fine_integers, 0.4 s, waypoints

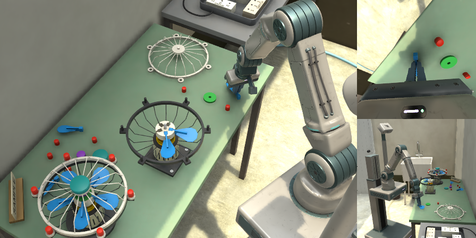R 539 -119 33, 24 -8 -97, 31 95 0, 4. Base. Camera -208 715 1199, 51 -38 -77, -61 -80 0
53935,-11886,3272,4500,28492,-624,355,0,0,0

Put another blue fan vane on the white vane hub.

52291,-1014,12815,8480,27816,-945,239,2,1,-1
